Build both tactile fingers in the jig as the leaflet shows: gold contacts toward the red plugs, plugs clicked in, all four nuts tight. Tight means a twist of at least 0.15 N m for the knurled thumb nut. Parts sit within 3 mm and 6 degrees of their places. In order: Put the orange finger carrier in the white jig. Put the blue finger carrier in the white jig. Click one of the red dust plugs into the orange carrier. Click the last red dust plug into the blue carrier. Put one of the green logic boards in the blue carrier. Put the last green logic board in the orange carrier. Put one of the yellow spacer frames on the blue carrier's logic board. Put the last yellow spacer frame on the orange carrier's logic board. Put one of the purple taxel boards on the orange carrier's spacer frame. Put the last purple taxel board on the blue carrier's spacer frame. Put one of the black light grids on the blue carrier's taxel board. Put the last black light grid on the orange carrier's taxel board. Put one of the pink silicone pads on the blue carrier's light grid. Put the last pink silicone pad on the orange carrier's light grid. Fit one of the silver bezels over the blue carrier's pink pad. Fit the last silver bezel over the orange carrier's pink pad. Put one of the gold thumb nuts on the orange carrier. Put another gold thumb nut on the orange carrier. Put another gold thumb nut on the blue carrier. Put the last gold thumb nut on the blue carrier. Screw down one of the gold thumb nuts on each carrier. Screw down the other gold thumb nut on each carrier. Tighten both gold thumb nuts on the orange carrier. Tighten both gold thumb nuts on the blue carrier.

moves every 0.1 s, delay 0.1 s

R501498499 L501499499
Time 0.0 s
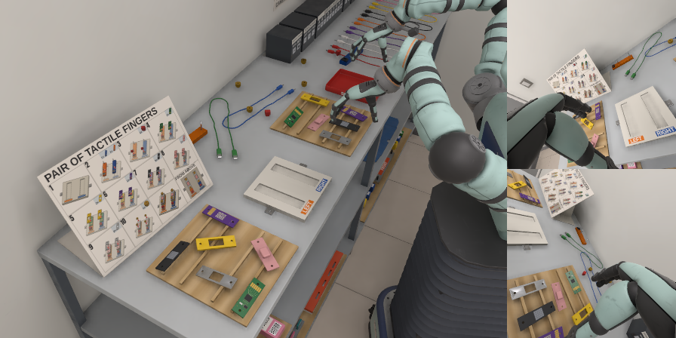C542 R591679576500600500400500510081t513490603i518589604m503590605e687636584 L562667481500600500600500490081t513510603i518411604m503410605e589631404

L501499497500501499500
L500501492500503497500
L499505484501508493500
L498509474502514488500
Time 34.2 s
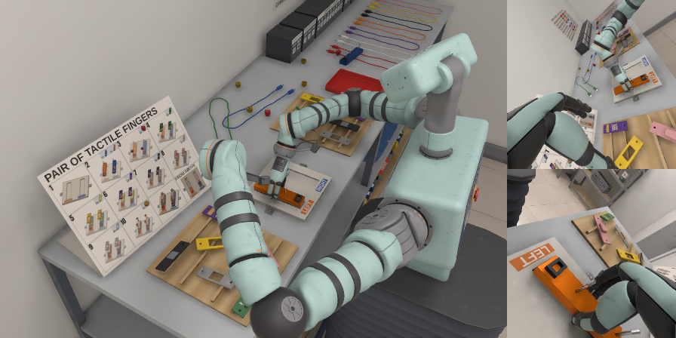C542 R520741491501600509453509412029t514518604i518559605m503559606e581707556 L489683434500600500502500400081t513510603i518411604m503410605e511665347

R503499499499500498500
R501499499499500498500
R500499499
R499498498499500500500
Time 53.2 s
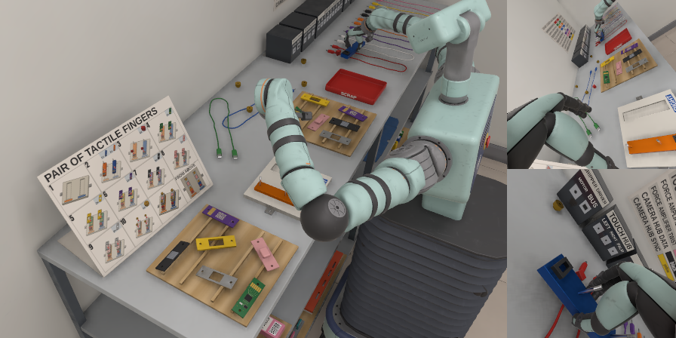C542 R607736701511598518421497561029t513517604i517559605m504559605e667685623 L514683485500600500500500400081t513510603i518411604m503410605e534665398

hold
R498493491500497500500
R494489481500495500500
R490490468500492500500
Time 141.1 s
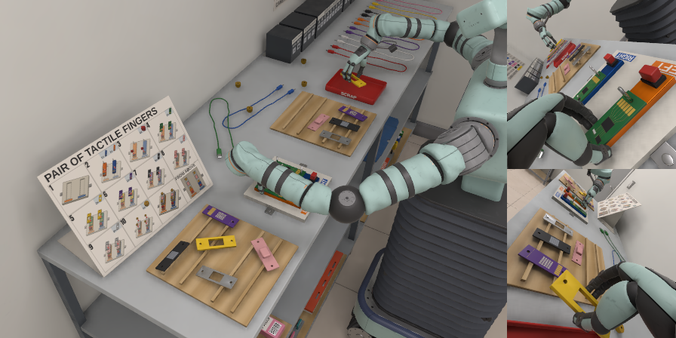C542 R592723620498600499414497449029t512519604i518560605m503561605e684690641 L510739496504600500450502414037t513485605i517436605m504436605e557700441

L502483499500491501500
L503484499500486501500
L504485498500484501500i501500500
L505486497500483501500
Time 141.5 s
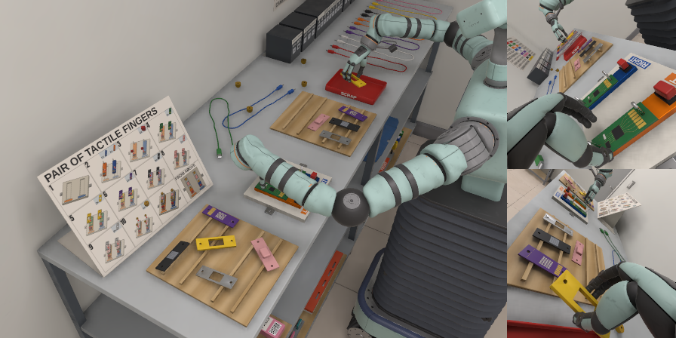C542 R593723620498600499414497449029t512519604i518560605m503561605e684690641 L511732496502600500466500406042t513488605i517434605m504434605e559698434

L507486496500482500500
L508486496501482500500
L508487495501483501500
L509488494500483501500
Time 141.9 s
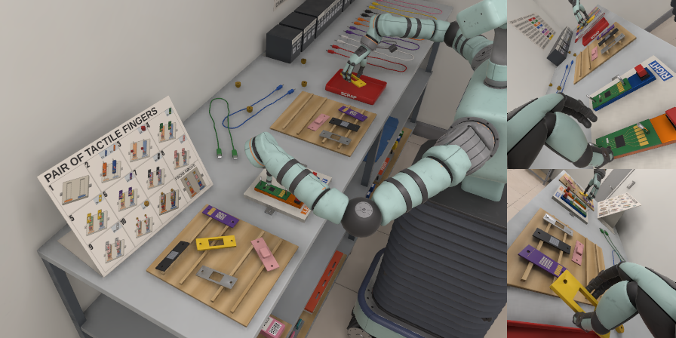C542 R592723620498600499414497449029t512519604i518560605m503561605e684690641 L514727494501600500493500400042t513488605i518434605m504434605e563694424

L510490494500483500500
L510491495500484500500
L509492496500487500500
L507494497500491500500
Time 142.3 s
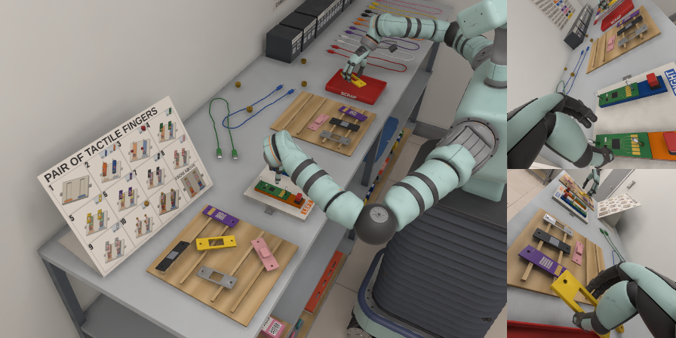C542 R593723620498600499414497449029t512519604i518560605m503561605e684690641 L518723492500600500517500401042t513488605i518434605m504434605e568690416

L504497498500495500500
hold
hold
B500501500
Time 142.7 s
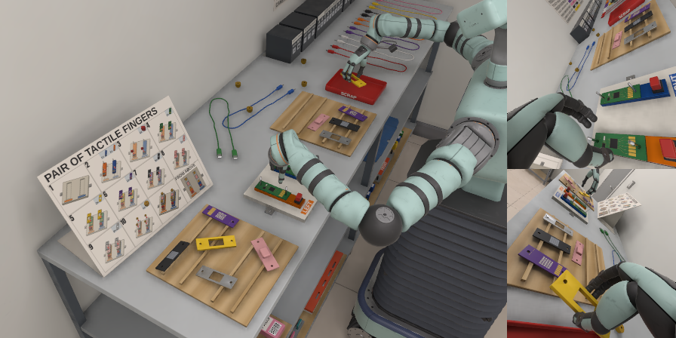C542 R592723620498600499414497449029t512519604i518560605m503561605e684690641 L518723491500600500521500402042t513488605i518434605m504434605e569688414

B497509500
B492523501
B488536502
B485545503
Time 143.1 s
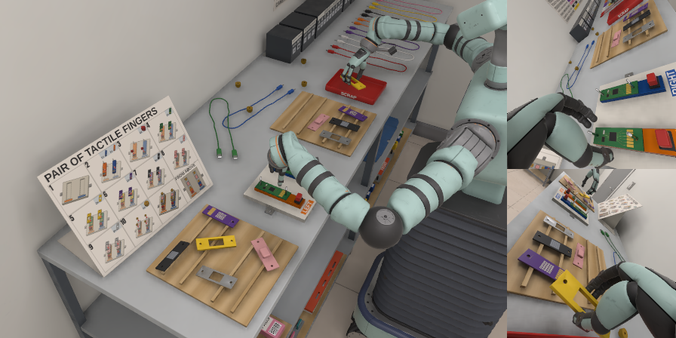C542 R591723611498600498414497449029t512519604i518560605m503561605e682690632 L517722483500600499521499402042t513488605i518434605m504434605e568688404

B484547503
B485542502
B489532501
B495516501
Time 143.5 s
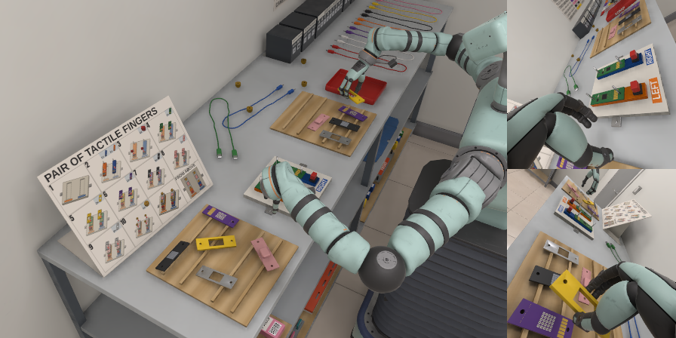C542 R585722589498600499414498448029t512519604i518560605m503561605e677690613 L512723460500600501522500402042t513488605i518434605m504434605e564688386

hold
hold
hold
hold
